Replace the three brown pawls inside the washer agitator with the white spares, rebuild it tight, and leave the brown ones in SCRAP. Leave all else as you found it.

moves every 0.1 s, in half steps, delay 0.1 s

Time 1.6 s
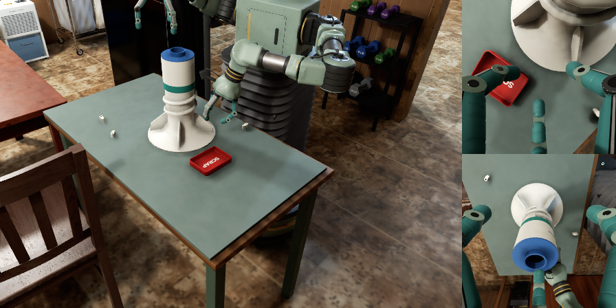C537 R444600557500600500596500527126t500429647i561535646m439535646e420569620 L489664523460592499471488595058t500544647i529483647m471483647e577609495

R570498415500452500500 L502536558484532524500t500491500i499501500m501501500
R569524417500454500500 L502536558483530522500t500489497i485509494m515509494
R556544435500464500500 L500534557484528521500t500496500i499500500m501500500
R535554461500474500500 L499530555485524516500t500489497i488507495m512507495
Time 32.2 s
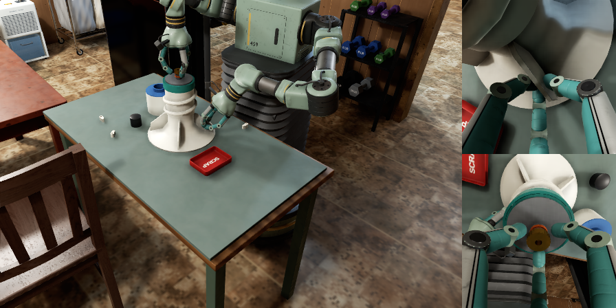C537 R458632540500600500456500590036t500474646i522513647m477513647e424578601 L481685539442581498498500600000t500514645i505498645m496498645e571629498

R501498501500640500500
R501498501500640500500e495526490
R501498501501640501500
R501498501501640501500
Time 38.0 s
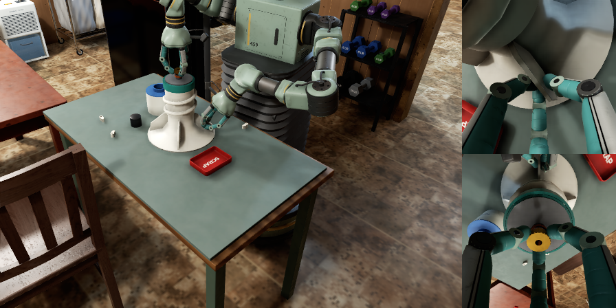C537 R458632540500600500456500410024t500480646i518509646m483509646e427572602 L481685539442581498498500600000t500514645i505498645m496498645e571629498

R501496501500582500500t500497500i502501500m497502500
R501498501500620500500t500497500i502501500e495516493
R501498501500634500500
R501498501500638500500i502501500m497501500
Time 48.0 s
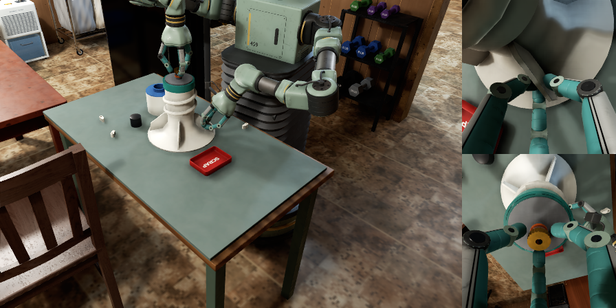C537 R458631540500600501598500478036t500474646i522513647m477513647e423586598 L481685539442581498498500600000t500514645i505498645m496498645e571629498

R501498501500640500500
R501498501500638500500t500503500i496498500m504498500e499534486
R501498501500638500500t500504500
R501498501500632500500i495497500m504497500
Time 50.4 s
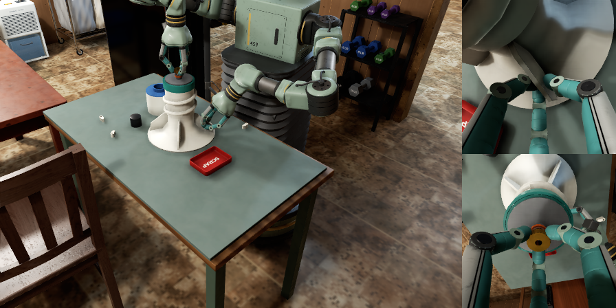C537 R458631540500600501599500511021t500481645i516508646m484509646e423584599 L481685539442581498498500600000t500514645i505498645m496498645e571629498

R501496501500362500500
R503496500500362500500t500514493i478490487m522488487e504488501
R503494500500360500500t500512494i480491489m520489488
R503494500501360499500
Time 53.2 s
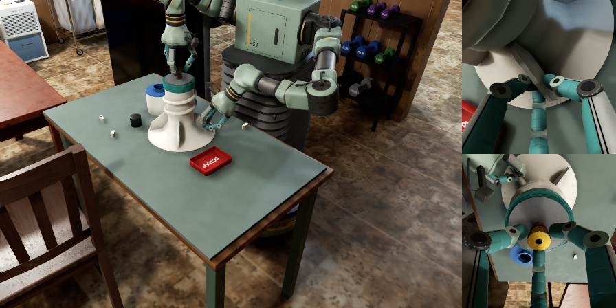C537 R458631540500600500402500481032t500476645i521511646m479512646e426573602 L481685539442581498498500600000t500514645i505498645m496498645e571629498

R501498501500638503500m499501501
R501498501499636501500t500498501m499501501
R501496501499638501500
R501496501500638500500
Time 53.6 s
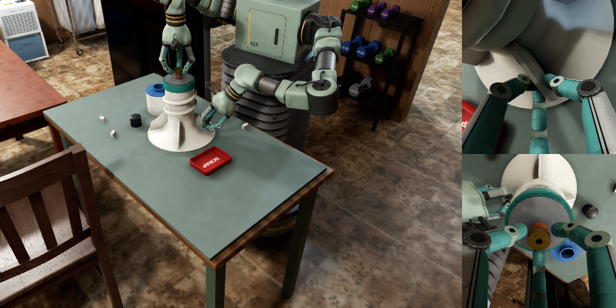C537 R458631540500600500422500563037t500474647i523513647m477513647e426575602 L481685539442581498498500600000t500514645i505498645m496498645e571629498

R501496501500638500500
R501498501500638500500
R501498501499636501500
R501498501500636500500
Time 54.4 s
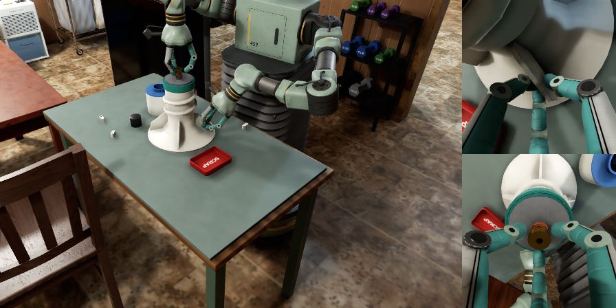C537 R458630540500600500554500584037t500474647i523513647m477513647e424580600 L481685539442581498498500600000t500514645i505498645m496498645e571629498

R501498501500638500500t500505500i495498500m505497500
R501496501501638501500
R503498503500614500500t500506500i495497500m505497500
R501498501500574500500
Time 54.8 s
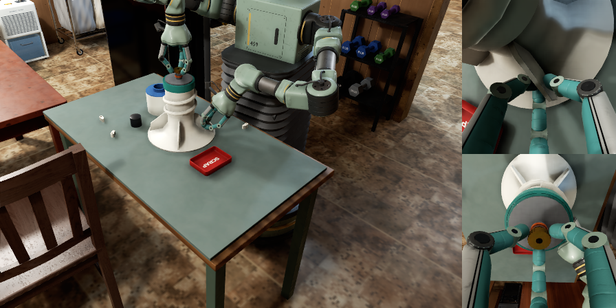C537 R458630540500600500598500522029t500478647i519512647m481511647e423583600 L481685539442581498498500600000t500514645i505498645m496498645e571629498

Rt500506497i492495496m508495496
R501496501500512500500t500514493i482490490m518489490
Rt500516492i479488488m521487487
Ri480489488
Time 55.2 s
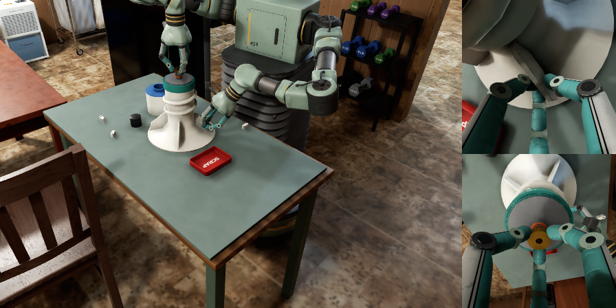C537 R458631540500600500600500499023t500481646i517509646m483510646e423584599 L481685539442581498498500600000t500514645i505498645m496498645e571629498

hold
hold
R501496501500456500500t500513494i483491491m517489490
R501496501500414500500t500512495i485492492m515490492
R501496501500378500500t500511495i487492493m514491492
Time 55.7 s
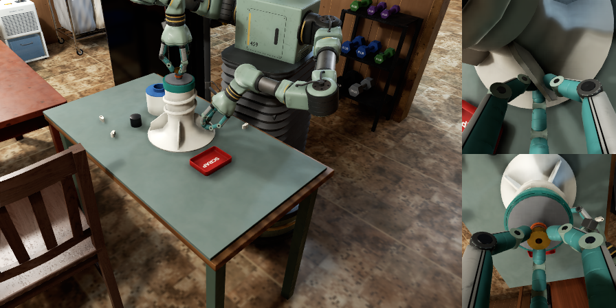C537 R458631540500600500598500517022t500481646i516510646m483509646e423583599 L481685539442581498498500600000t500514645i505498645m496498645e571629498

R501496501500366500500t500510496i488492494m513492493
R501496501500362500500t500509496i489492494
R501496501500362500500i490493494m512493493
R501496501500362500500m512493494
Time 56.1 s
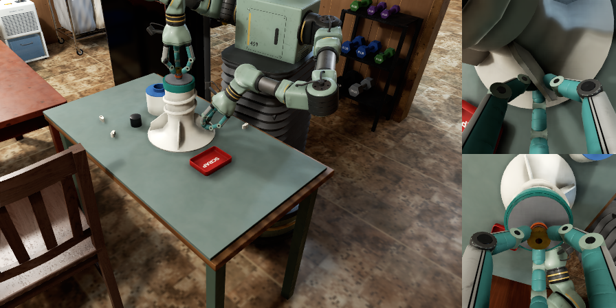C537 R458631540500600501567500574023t500481646i516510646m483509646e424580600 L481685539442581498498500600000t500514645i505498645m496498645e571629498

R501496501500362500500t500508496i490493495
R501496501500362500500
R501496501500362500500
R501496501500362500500t500508497i491493495m512494494
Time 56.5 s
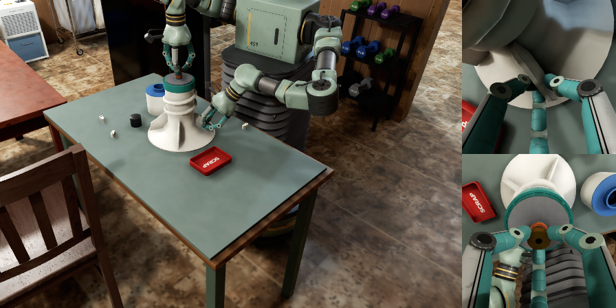C537 R458631540500600501495499600023t500481646i516510646m483509646e425577601 L481685539442581498498500600000t500514645i505498645m496498645e571629498

R501494501499362499500
R501496501501362499500i491492495
R501496501500362500500t500509496i490493495m512493494
R501498501500362500500t500511495i488492493m513492493
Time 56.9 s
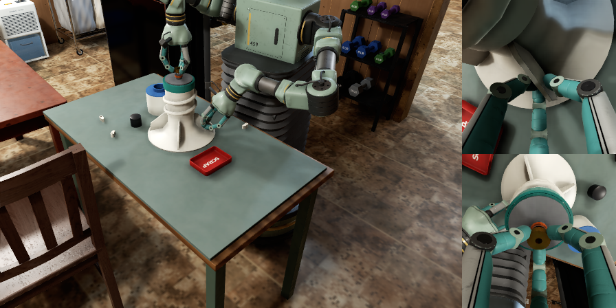C537 R458630540500600500426500568023t500480646i517509646m484510646e426575602 L481685539442581498498500600000t500514645i505498645m496498645e571629498

R501498501500362500500t500512494i486492492m515491492
R501496501501362499500
R501496501501362499500t500512495m515490492
R501496501500362500500
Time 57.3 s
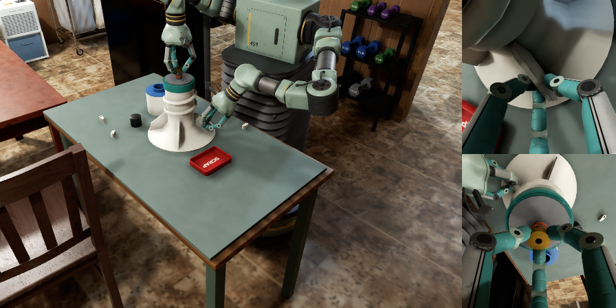C537 R458630540500600501400500496022t500481646i516509646m484510646e426573602 L481685539442581498498500600000t500514645i505498645m496498645e571629498

R501498501500362500500
R501498501500362500500
R501498501500368500500
R501494501500404500500
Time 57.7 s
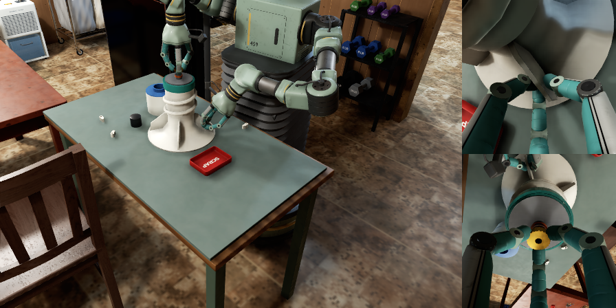C537 R458630540500600500432500427022t500480646i516509645m483509646e427571603 L481685539442581498498500600000t500514645i505498645m496498645e571629498

R503490503
R501488501
R501490501
R501492501
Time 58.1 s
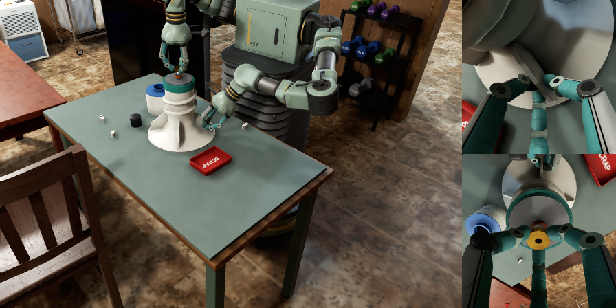C537 R458629540500600500458500409022t500480646i516509645m483509646e428570603 L481685539442581498498500600000t500514645i505498645m496498645e571629498

hold
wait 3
Ri487491493m514491492
hold
R501500501
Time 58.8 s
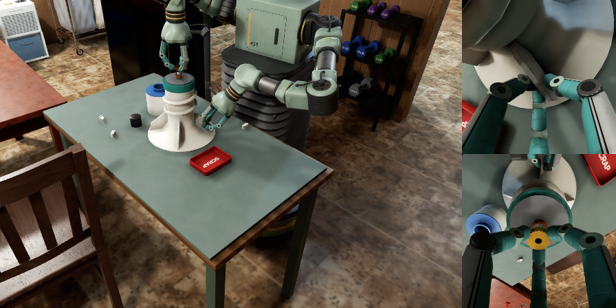C537 R458629540500600500458500409022t500480646i516509645m483509646e428569603 L481685539442581498498500600000t500514645i505498645m496498645e571629498

Rt500511495i490493495m512492494
Rt500509496i492494496m509494495
hold
hold
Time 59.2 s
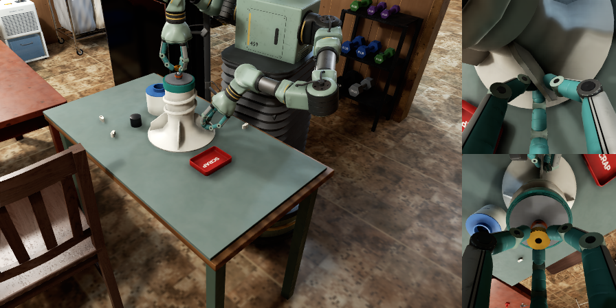C537 R458629540500600500458500409023t500480646i517509646m483509646e428569603 L481685539442581498498500600000t500514645i505498645m496498645e571629498

R497476500500502500500t500510495i489493495m512492494
R488456495500506500500t500511495
R466446483500512500500i489492494
R443460473500518500500
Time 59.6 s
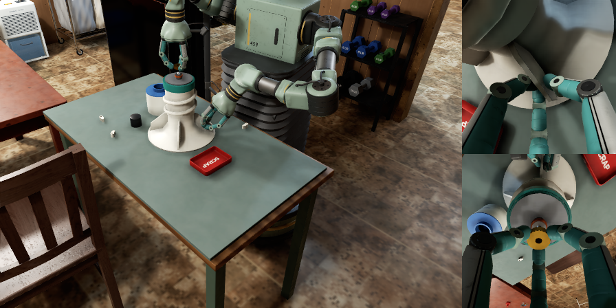C537 R457625539500600500457500410023t500481646i517509646m483509646e429567603 L481685539442581498498500600000t500514645i505498645m496498645e571629498

R422500465500526500500
R410540460500532500500
R411580461500538500500
R419604465500540500500
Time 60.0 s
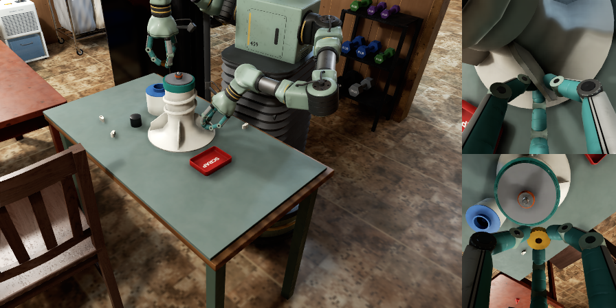C537 R445626533500600501444501417023t500480646i517509646m483509646e428571601 L481685539442581498498500600000t500514645i505498645m496498645e571629498

R429616469499542501500t500512495i487492494m513491493
R435620471499544501500t500512494i486492493m514491492
R436622472499544501500t500514494i485490492m516489491
R436624472499544501500t500516492i483489490m518488489
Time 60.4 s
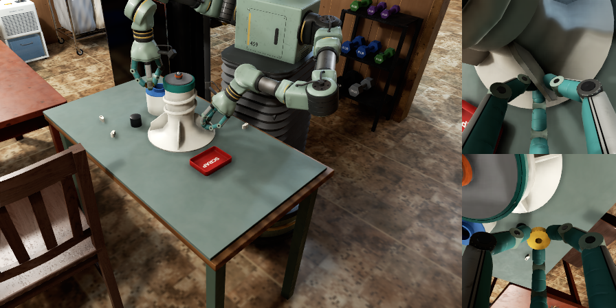C537 R434642528500600501428501431022t500481646i517509646m483509646e425580598 L481685539442581498498500600000t500514645i505498645m496498645e571629498

R436624472500542500500
R439624472500542500500
R443624473499540501500
R449626476499536501500
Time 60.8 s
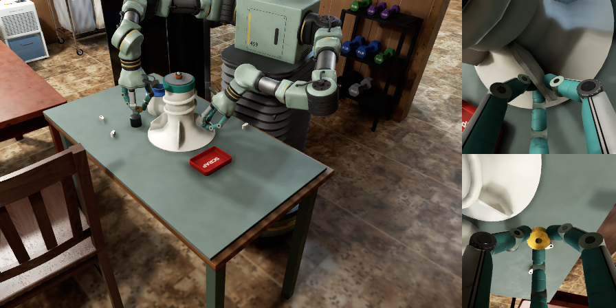C537 R423663523501600501413501451022t500481646i517509646m484509646e424594593 L481685539442581498498500600000t500514645i505498645m496498645e571629498

R459620482499528501500
R474608490499522501500
R488584495
R496560499
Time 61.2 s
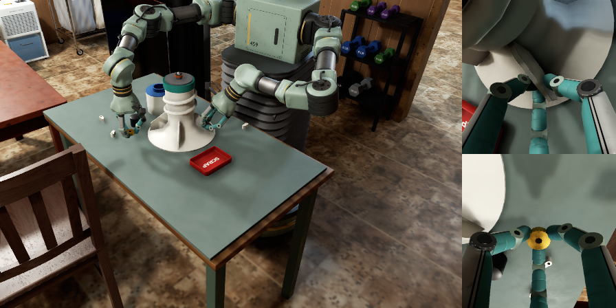C537 R415686519501600501405501468022t500481646i517509646m484509646e427611587 L481685539442581498498500600000t500514645i505498645m496498645e571629498

R500534500
hold
hold
hold
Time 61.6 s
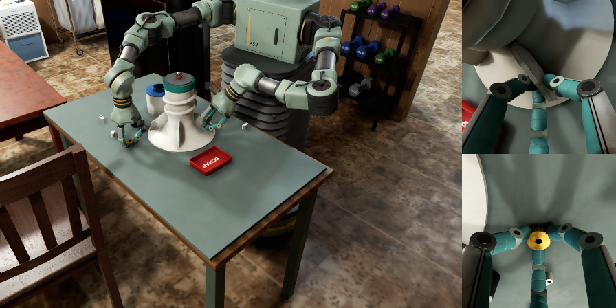C537 R415691519500600500405500470022t500481646i516509646m484509646e427614586 L481685539442581498498500600000t500514645i505498645m496498645e571629498

R501498501
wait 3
Rt500509496i490493495m511493495 L503504500t500478487i473515477m527515476
Rt500502499i498499499m502499499 L503504497t500496498i495503497m505503497
Rt500499500i501501500m499501500 L503502494t500501500i501500500m499500500
Rt500498500i502501500m498501500 Lt500502500i503499500m497499500
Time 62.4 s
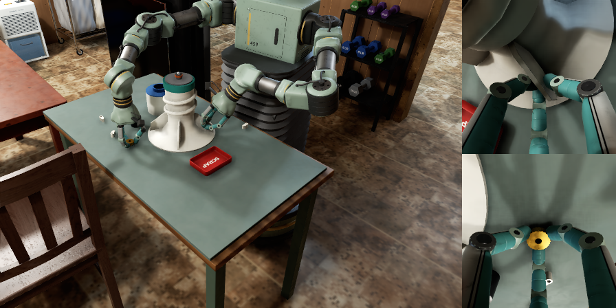C537 R415691519500600500405500469023t500480646i517509646m483509646e427614586 L481685539442582499498500600001t500514645i506498645m496498645e571629498

Rt500496500i503501500m497501500 L503500497t500502499i504498499m496498499
Rt500494500i505503500m495503500 Lt500505500i508495500m492496500
Rt500493500i507504500m494504500 L506490500t500513500i514491501m485491501
R503494503t500493501i507504501m493504501 L511482502t500514501
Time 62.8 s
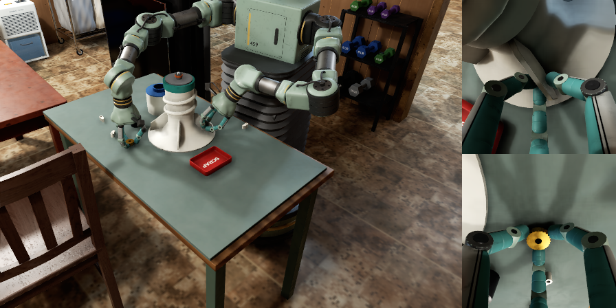C537 R415691519500600500405500469029t500477646i519511646m481511646e427614586 L481685538443582499498500600010t500519645i510496645m491496645e571629498

R502482504t500494501i506504501m494504501 L519470503t500507500i509494501m490493501
R503462505t500497501 L527460503t500499501
R501434517500504500500t500501500i500500501m500500501 L536448502t500495500
R499414531500508500500t500503500m502499500 L541436502t500503500i506496500m494496500
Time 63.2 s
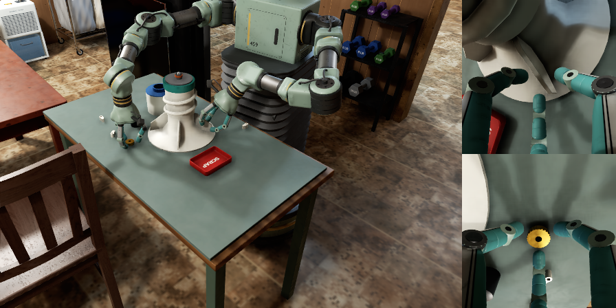C537 R415690519500600500405500470045t500469647i526515646m474515646e427613587 L484682538443582499498500600037t500530646i522488646m478488646e573626497

R495404557500514500500i498499500 L533430502500500497500t500513500i513492500m487492500
R490406580500518500500 L520426502501500493500t500522500i519488500m480489500
R486412600500522500500 L506412503501500487500t500526500i523486500m477487500
R485420610500524500500 L499392501500500482500t500527500i525485500m475486500
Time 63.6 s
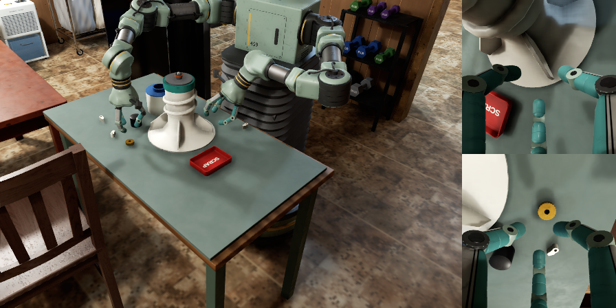C537 R414676526500600500403500476041t500472647i525514647m476514647e421602595 L489671538444583499498500600060t500539647i533481646m467481647e577618495

R484424614501524499500 L496376502500500476500t500520500i519489500m481489500
R485428616501526499500 L496366502500500470500t500512500i512493500
R484428617501526499500 L496362502501500469500
R485428616500526500500 L495362503501500466500
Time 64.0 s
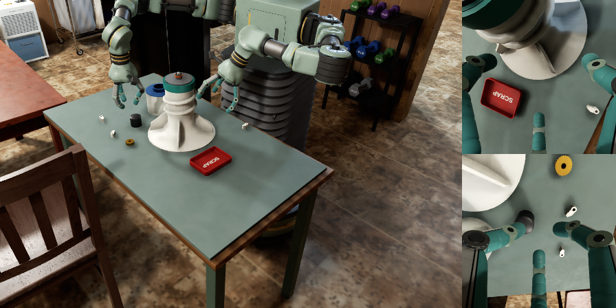C537 R411663544500600500401500489040t500472647i525514647m476514647e413593614 L489653538454589499497500600116t500566647i557467647m443467647e572600496

R485428616500526500500 L485364502501500466500
R487428614500524500500 L469370505502500464500
R485430613501522499500 L442386505501500466500
R486434606501520499500 L415408508502500467500
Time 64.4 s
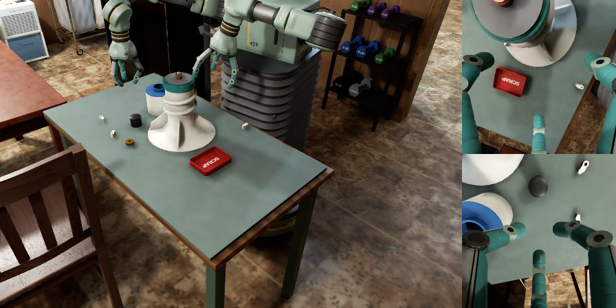C537 R408652563500600499400500504040t500472647i525514647m476514647e409588634 L487631538472596499497500600119t500568647i559466647m442466647e564580503

R489444590501514499500 L391444508501500469500
R494456567503510500500 L379478507501500472500
R498474541 L386512505500500476500
L405536504499500480500
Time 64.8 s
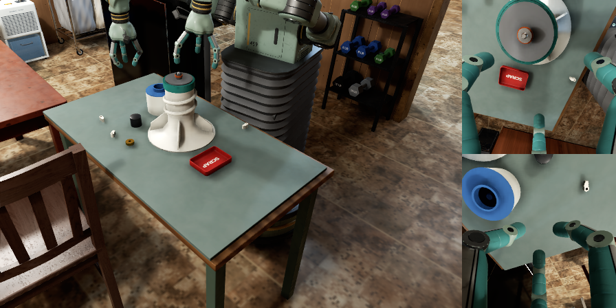C537 R405642579501600499401501513040t500472647i525514647m476514647e409586649 L471620539491600501498499600119t500568647i559466647m441466647e544568518

R503494505500502500500 L439548502498500487500
L470550500498500493500
L492534500
hold
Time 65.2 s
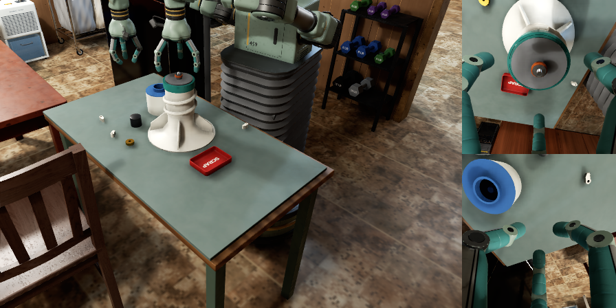C537 R405641581501600500401501515040t500472647i525514647m476514647e410585651 L458628539501600501498499600119t500568647i559466647m441466647e528573528

hold
hold
hold
hold
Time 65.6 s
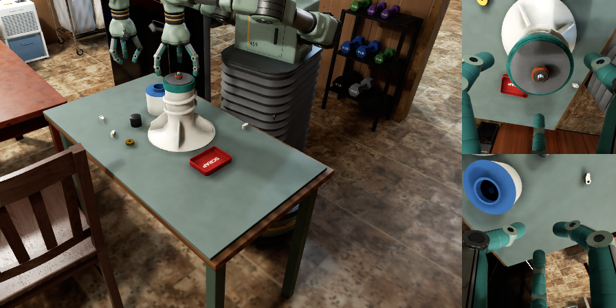C537 R405641581501600500401501515040t500472647i525514647m476514647e410585651 L458629539501600500498500600119t500568647i559466647m441466647e528574528

hold
L506498500
hold
hold
hold
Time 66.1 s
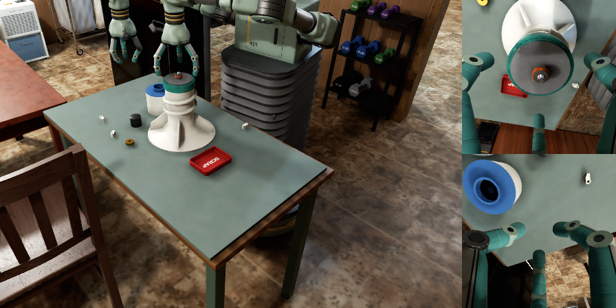C537 R405641581501600500401501515040t500472647i525514647m476514647e410585651 L458629539501600500498500600119t500568647i559466647m441466647e528574528

L506512503
L506526503500500503500
L506546503
L504556501
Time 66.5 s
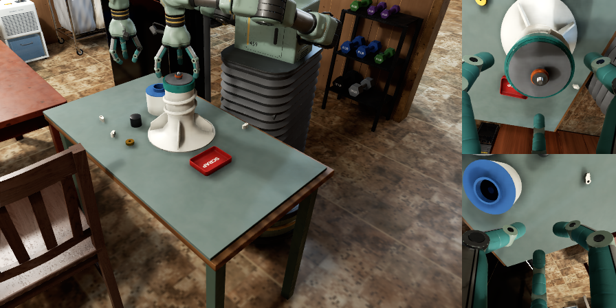C537 R405641581501600500401501515040t500472647i525514647m476514647e410585651 L458632539500600500498500600119t500568647i559466647m441466647e528575527

L504556501
L503546503
L503528503
hold
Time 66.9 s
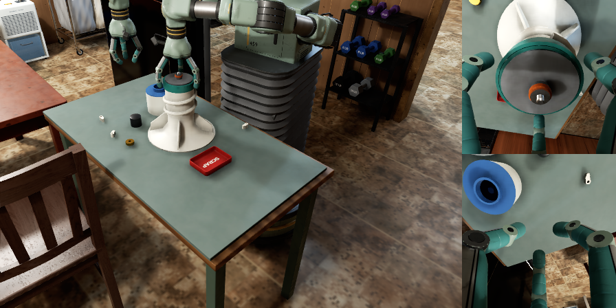C537 R405641581501600500401501515040t500472647i525514647m476514647e410585651 L458641539500600501498499600119t500568647i559466647m441466647e528580524

hold
Lt500495500i497502500m503501500
Lt500487500i490506500m510505500
hold
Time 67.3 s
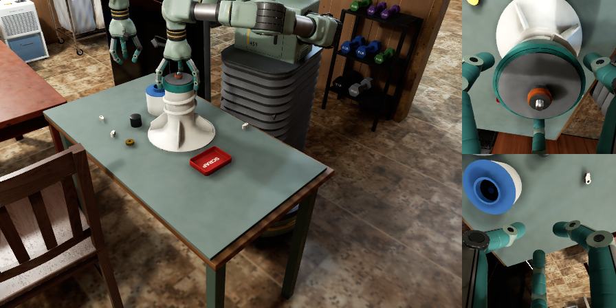C537 R405641581501600500401501515040t500472647i525514647m476514647e410585651 L458642540500600500498500600116t500566647i557467647m443467647e528581524

Li491505500m508505500
Lt500502500i497502500m502502500
Lt500494501i488507501m511507501
Lt500487500i480512499m520512499
Lt500485500i480512499
L504496501t500485500
L504482501
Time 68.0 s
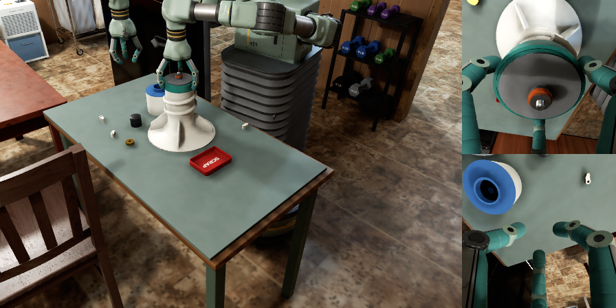C537 R405641581501600500401501515040t500472647i525514647m476514647e410585651 L458642540500600501498499600101t500560647i551471647m450472647e528581524

L504464501
L503434500
R506494500t500504500i496498500m503498500 L504412501
R521488489500498500500t500511500i490494500m510494500 L511396499
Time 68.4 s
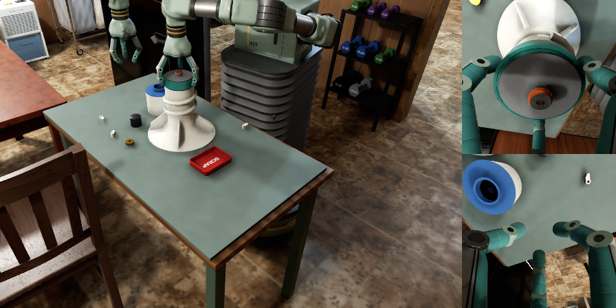C537 R405641581501600500401501515040t500472647i525514647m476514647e410585651 L459638539500600501498499600101t500560647i551472647m450471647e528578525

R540482474500494500500t500504499i495497498m505497498 L525398496
R567472452501490501500t500502500i498499500m502499500 L549430487
R586464437501486501500t500501500i499499500m501499500 L572472479e556486459
R602458425501484501500t500508498i491495497m509495497 L589522475
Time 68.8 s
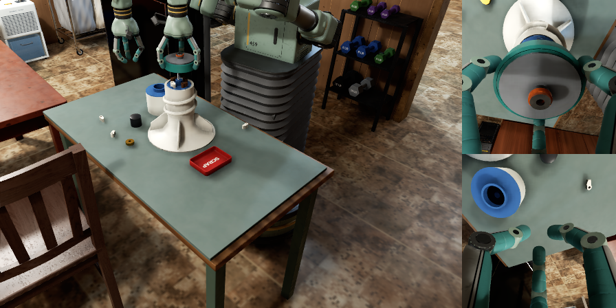C537 R409639578501600500401501512026t500478646i518511646m482511646e410583648 L461622539500600500498500600101t500560647i551472647m450471647e532569527

R606456420500480500500t500502500i498499500m502499500 L595558472
R609458420500478500500t500501499i498499499m502499499 L594580476
R607458422500478500500t500506498i493496497m507496497 L589592478
R607456422500478500500t500501500i499499500m501500500 L588594479
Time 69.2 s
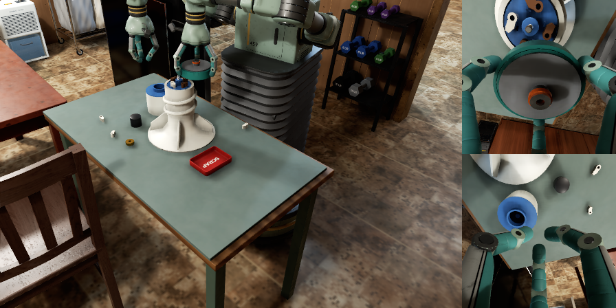C537 R426632565500600501400500502019t500482646i515509645m485509645e413577634 L476629534499600500498500600101t500560647i551472647m450471647e544572516

R609458420499480499500t500506498i493496497m507496497 L588594477m518512499
R607468422499480499500t500497502i504502503m496502503 L589594478
R602484428500484500500t500502499i497498499m503498499 L589594478
R580512443499486501500t500496502i504503503m495502503 L589596478
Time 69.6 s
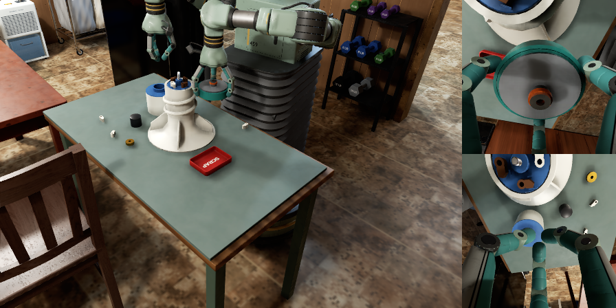C537 R445626550500600501401500488011t500486645i511507645m489507644e422570614 L491647530499600500498500600101t500560647i551472647m449471647e559584503

R555538463t500498502i503502502m497502502 L588594477
R527552481t500498502 L587594478
R511554494499498499500 L584596478
R503536500 L581600481
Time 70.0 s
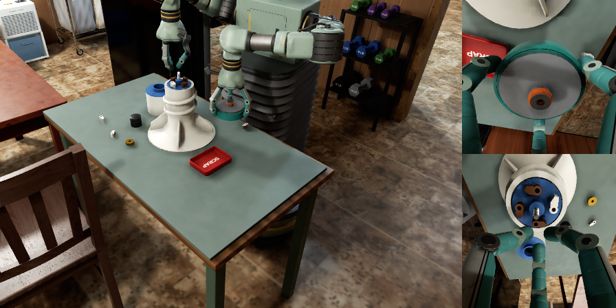C537 R454630544499600501401499484017t500483647i514508647m486508646e424573607 L504661527499600500498500600101t500560647i551472647m449471647e568591499

L574602483
L560602487
L543598490
L525582496
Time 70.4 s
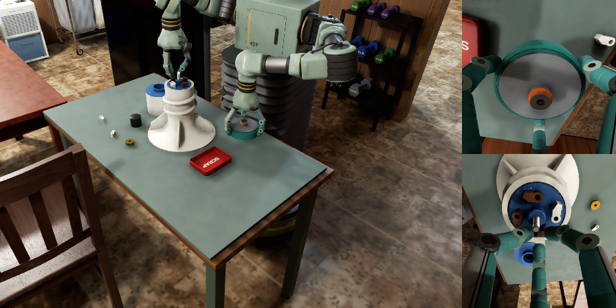C537 R454635543500600500401500483017t500484647i514509647m486508647e423576606 L516678524500600501498499600101t500560647i551472647m449471647e579602495

R500500503 L511560499i482511499m518513499
L503534500e499532499
hold
hold
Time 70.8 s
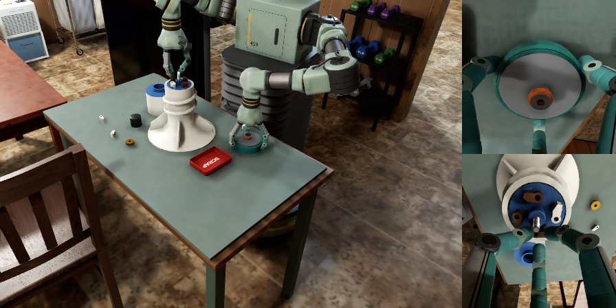C537 R454635543500600500401500483017t500484647i514509647m486508647e423576606 L519690523500600501498499600101t500560647i551472647m449472647e580610495

hold
hold
L501498501
hold
hold
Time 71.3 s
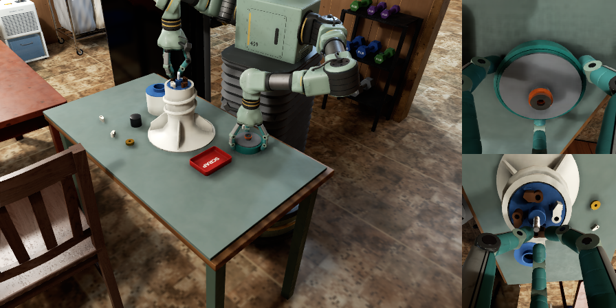C537 R454636544500600500401500483017t500484647i514509647m486508647e422576606 L519691523500600501498499600101t500560647i550472647m449472647e581611495

hold
R500506503500492500500 Lt500487500i485510500m516511500
R499514504500488500500 Lt500495500i494504500m506505500
R499520504500488500500 Lt500501500i501500500m499500500
R500518503 Lt500502500i502499500m498499500
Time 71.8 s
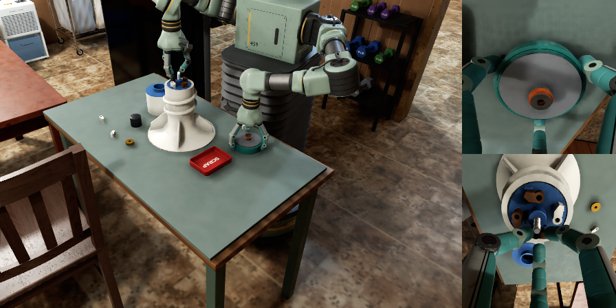C537 R454637544500600500402500479017t500484647i514509647m486508647e422576606 L519691523500600501498499600102t500561647i551472647m449472647e581611495

R500516503 Lt500503500i503498500m498498500
R501514501 Lt500503500i503498500m497498500
Lt500504500i504497500m496497500
Lt500502500
